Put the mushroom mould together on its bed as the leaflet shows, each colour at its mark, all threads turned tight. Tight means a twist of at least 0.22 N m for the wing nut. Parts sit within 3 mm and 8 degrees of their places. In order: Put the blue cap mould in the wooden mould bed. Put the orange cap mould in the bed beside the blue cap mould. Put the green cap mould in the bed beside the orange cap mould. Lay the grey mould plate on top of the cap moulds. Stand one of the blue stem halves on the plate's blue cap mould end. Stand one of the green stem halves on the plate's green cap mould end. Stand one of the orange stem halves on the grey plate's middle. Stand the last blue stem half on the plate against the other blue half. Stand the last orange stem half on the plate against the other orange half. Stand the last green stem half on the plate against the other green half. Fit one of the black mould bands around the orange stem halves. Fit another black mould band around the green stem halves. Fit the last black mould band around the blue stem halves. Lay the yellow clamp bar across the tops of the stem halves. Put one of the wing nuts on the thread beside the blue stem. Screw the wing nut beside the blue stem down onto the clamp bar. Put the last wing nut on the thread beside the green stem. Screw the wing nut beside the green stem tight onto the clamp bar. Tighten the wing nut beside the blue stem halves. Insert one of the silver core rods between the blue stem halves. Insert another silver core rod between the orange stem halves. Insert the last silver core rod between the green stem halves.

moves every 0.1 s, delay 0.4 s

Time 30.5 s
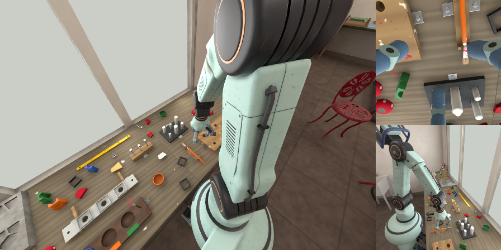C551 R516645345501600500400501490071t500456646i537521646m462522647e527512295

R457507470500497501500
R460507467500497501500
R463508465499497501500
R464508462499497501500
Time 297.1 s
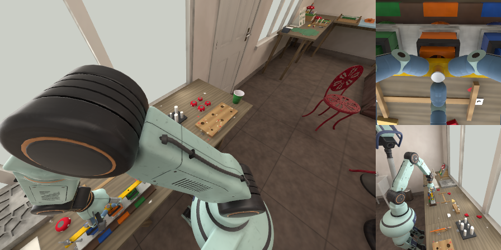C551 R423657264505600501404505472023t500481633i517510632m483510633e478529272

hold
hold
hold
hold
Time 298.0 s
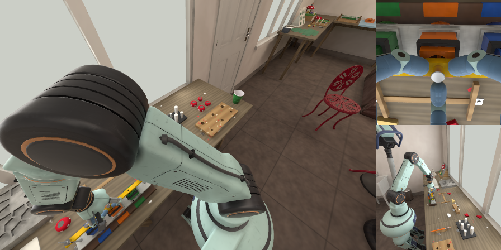C551 R423657264505600501404505472023t500481633i517510632m483510633e478529272

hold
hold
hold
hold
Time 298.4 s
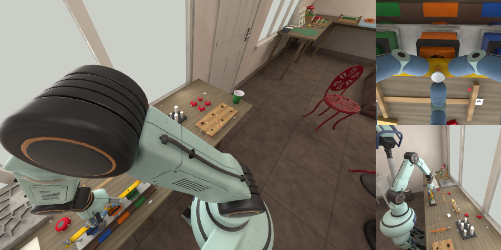C551 R423657264505600501404505472023t500481633i517510632m483510633e478529272

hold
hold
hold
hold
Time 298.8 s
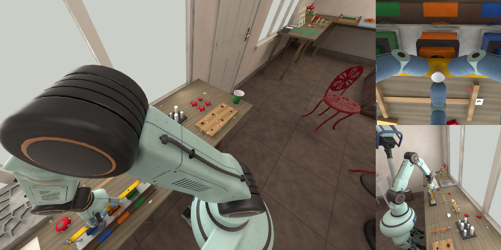C551 R423657264505600501404505472023t500481633i517510632m483510633e478529272

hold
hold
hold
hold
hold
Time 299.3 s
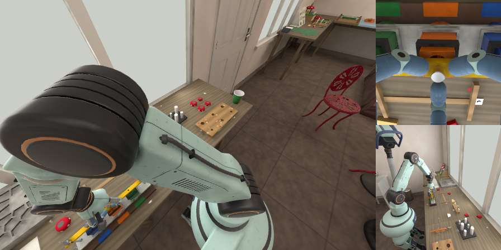C551 R423657264505600501404505472023t500481633i517510632m483510633e478529272

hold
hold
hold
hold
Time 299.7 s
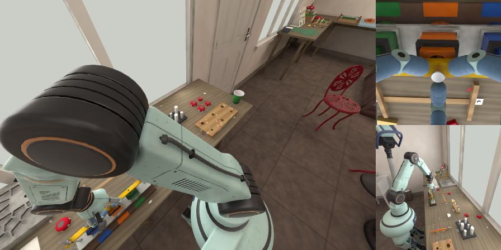C551 R423657264505600501404505472023t500481633i517510632m483510633e478529272

R500490502t500497500i502501500m498501500
R501480507
R504476521t500498500
R506477535
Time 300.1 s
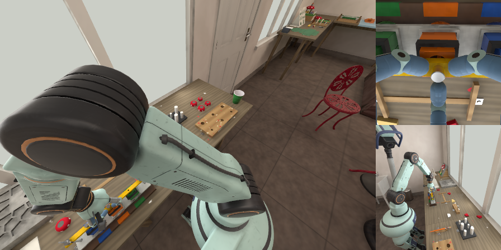C551 R423657264505600501404505472023t500481633i517510632m483510633e478529272

R507485546
R508495551
R509501554501500501500
R509501554501500501500
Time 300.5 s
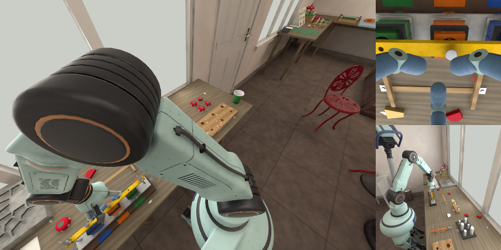C551 R424648270505600501404505472028t500478633i519511632m481511633e482526274

R509501554
R508501554
R508501553501500501500
R509502554
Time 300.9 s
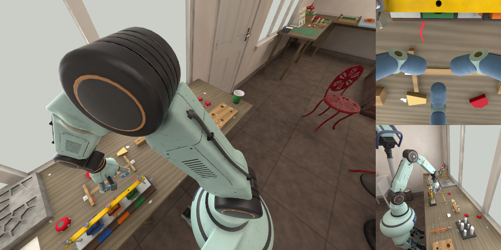C551 R427646292504600501404504472028t500478633i519511632m481511633e487524283

R509502554
R509502554500500501500
R508501554
R509501554
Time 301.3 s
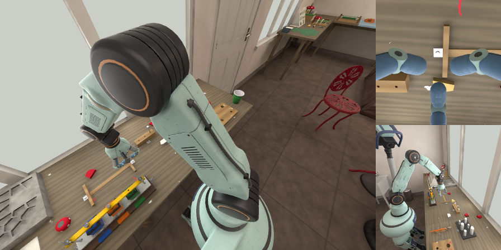C551 R431647316503600500404503472028t500478633i519511632m481511633e489525292

R509501554
R508501553501500501500
R508501552
R508502548
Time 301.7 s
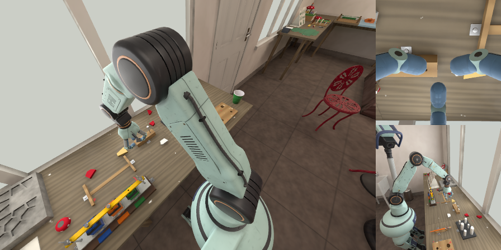C551 R434647339502600500404501472028t500478633i519511632m481511633e489528303

R507502539
R504501527
R502500513
hold
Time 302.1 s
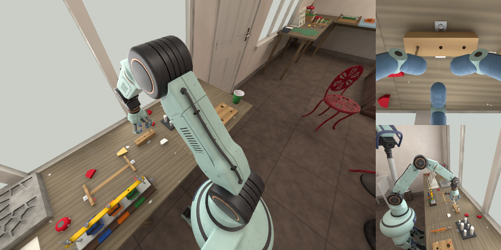C551 R437648362501600500404500472028t500478633i519511632m481511633e490534314

hold
hold
R500509500
R500519500
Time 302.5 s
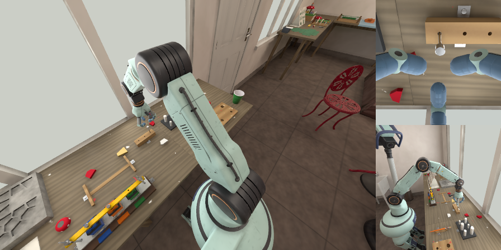C551 R439648372501600500404501472028t500478633i519511632m481511633e490539320

R500523500
R499521500500500501500
R500519500
R500517500
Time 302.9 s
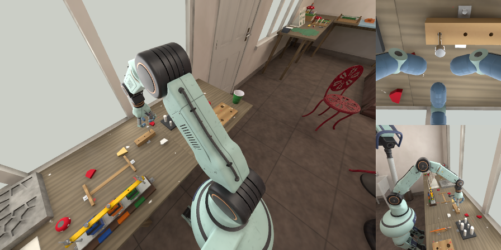C551 R439651372501600500404501472028t500478633i519511632m481511633e489539320

R500510500
hold
hold
R500500500t500506500i496498500m504497500
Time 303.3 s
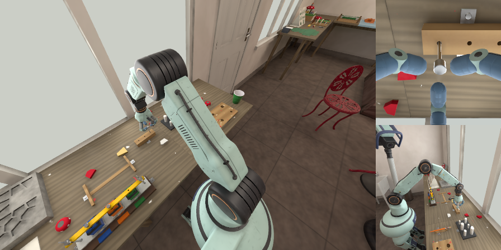C551 R439660372500600500404500472028t500478633i519511632m481511633e487543323

R500501500
Rt500505500i496497500m505498500
Rt500504500i496497500m505498500
Rt500503500i496497500m505498500
Rt500504500i496498500m505497500
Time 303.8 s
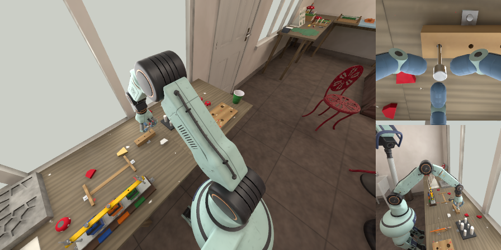C551 R439661372500600500404500472026t500479633i518511632m482510633e486544324

Rt500504500i496498500m505497500
Rt500500499i499499499m502499498
Rt500502498i496498497m504497496
Rt500504496i493496495m506496494
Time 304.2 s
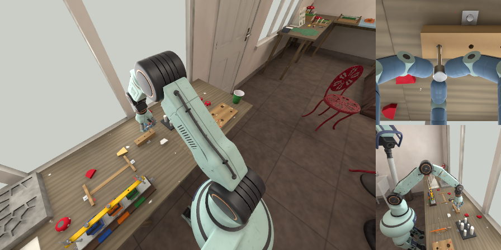C551 R439662372500600500404500472013t500486633i513508632m488507633e486544324

Ri493496495m507496495
hold
R500501500i494497496
hold
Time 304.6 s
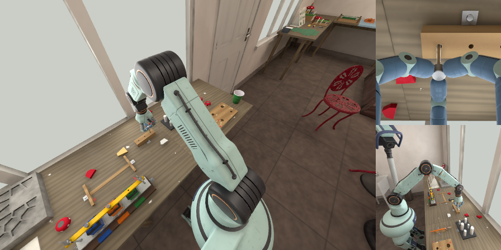C551 R439662372500600500404500472011t500486633i512507633m489506633e486544324

hold
hold
R500491500
R500480499
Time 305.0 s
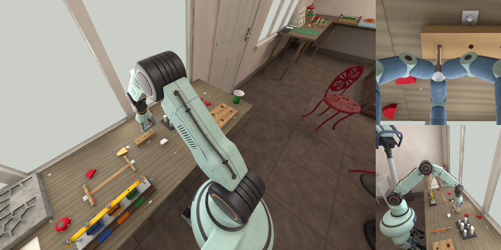C551 R439662372500600500404500472009t500487632i512506632m490506632e486545324

R500469492
R500463483
R500462473
R500466465
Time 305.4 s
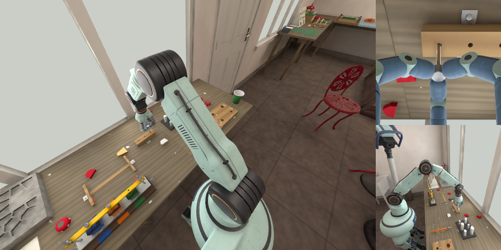C551 R439659372500600500404500472009t500487632i511506632m490506632e487544323

R500472458
R500479454
R500485451
R500489450
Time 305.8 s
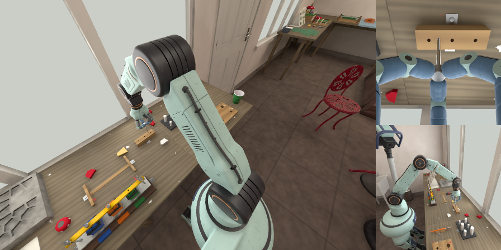C551 R439644363499600501404500472009t500487632i511506632m490506632e491534315

R500491450
R500492449
R500493449
R500492449
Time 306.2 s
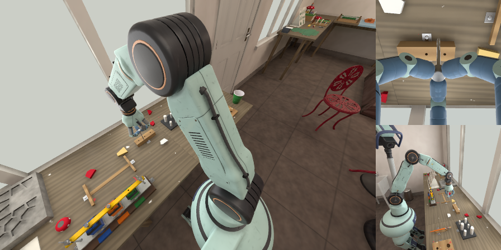C551 R439635343500600501404500472009t500487632i511506632m490506632e497524303

R500492449
R500492449
R500494449
R500497450
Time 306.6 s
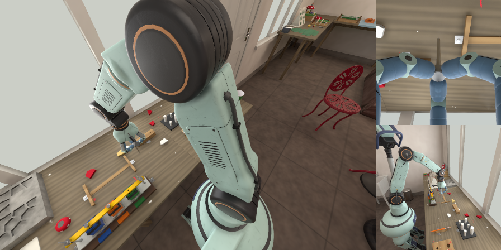C551 R440632321500600501404500472009t500487632i511506632m490506632e502517292

R500503451
R500508455
R499510467
R499509481
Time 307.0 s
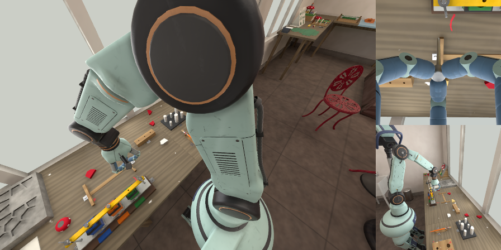C551 R440629298500600501404500472009t500487632i511506632m490506632e507514284

R499506491
R500503496
R501502498499500500500
hold
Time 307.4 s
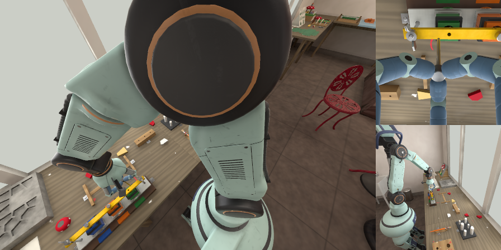C551 R441632282500600501404500472009t500487632i511506632m490506632e507513279

hold
hold
R499500500
R497502500
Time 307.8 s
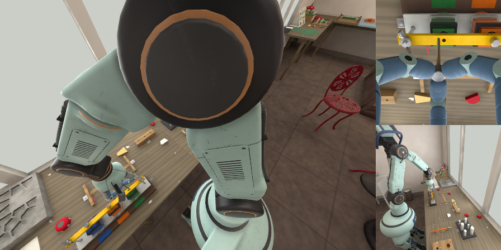C551 R441633280500600500404500472009t500487632i511506632m490506632e506513279

R495503499
R495503499501500501500
R495503499
R496503499
R497503499
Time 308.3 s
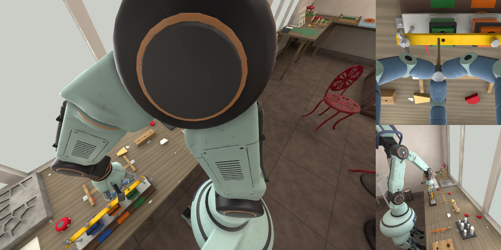C551 R440634280500600500404500472009t500487632i511506632m490506632e505514279

R499504499
R500504500
R500503501
R500504500
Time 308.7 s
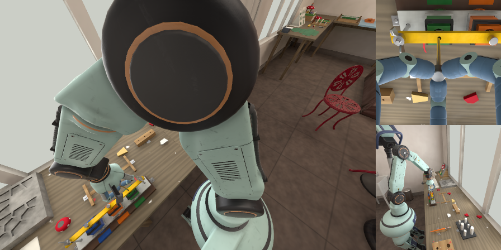C551 R438635279499600501404500472009t500487632i511506632m490506632e503514278

R500505500
R500503500
R500501500
hold
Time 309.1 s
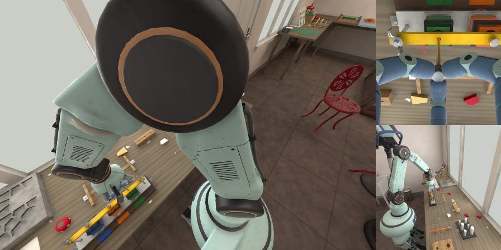C551 R438637279499600501404500472009t500487632i511506632m490506632e502515279

hold
R500509500
R500519500
R500526500
R500528500
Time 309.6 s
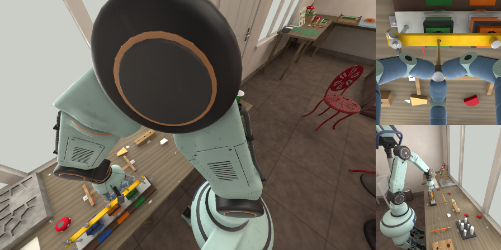C551 R438638279499600501404499472009t500487632i511506632m490506632e501515279

R500527500
R500524500
R500517500
R500510500
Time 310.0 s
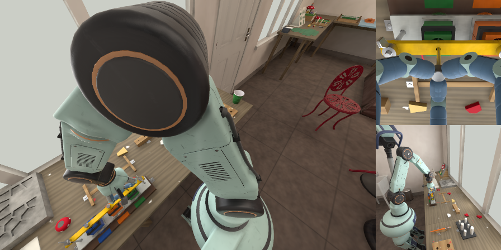C551 R438647279499600501404500472009t500487632i511506632m490506632e496518279

R500505500
hold
hold
Rt500502499i497498498m503499498
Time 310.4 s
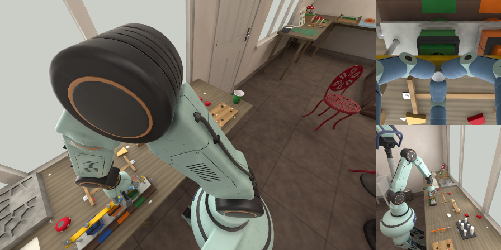C551 R438656279499600501404500472009t500487632i511506632m490506632e489522280

Rt500500501i499500500m501500500
Rt500498500i502501500m498501500
R500500500t500496500i504502500m496502500
Rt500494500i505503500m494503500
Rt500495500m495503500
hold
Rt500499500
hold
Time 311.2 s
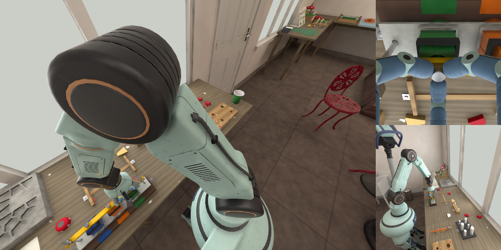C551 R438656279499600501404500472014t500485632i513507632m488507632e488522280

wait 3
R499490499t500488501i510507500m490506500
R497480496t500486503i512508503m488507503
R493469489
R488462482
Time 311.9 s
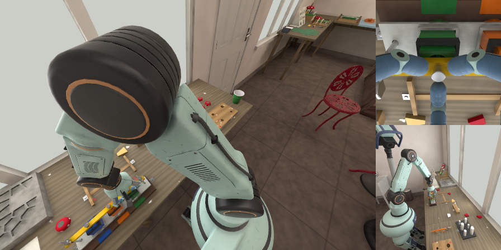C551 R438656279499600501404500472024t500480632i517509632m483510632e488522280

R484457479
R483456478499500499500i501500500
R483457478
R485460479
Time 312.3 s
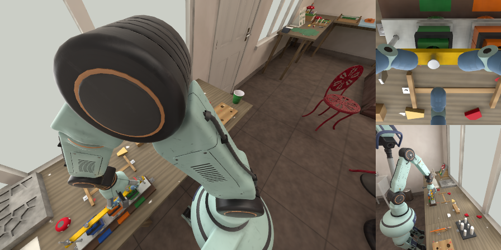C551 R436649277499600501404499472048t500467635i527516634m473516635e493519278

R488469484
R491478489
R495490494
R499498498
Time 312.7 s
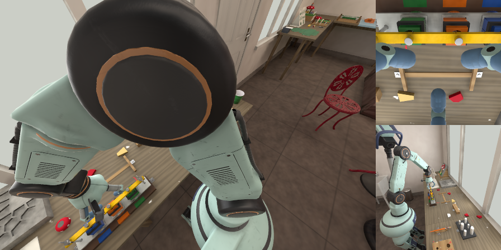C551 R429630268500600501404500472052t500466635i529517635m471517635e499516275

R500500500
hold
hold
hold
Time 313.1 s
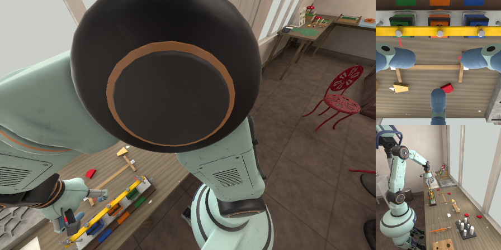C551 R425620262500600501404500472052t500466635i529517635m471517635e501515273

hold
hold
hold
hold
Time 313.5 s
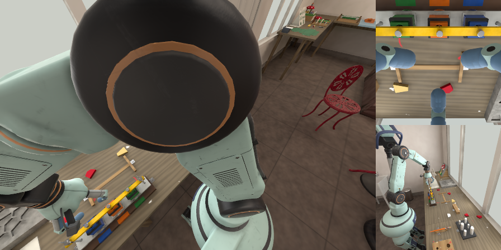C551 R425620262500600501404500472052t500466635i529517635m471517635e501515273

hold
hold
hold
hold
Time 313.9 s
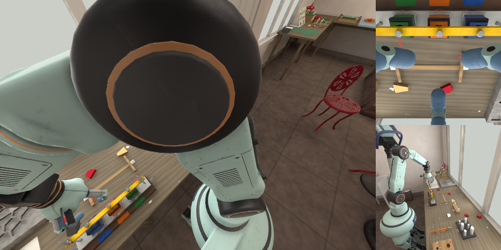C551 R425620262500600501404500472052t500466635i529517635m471517635e501515273

done
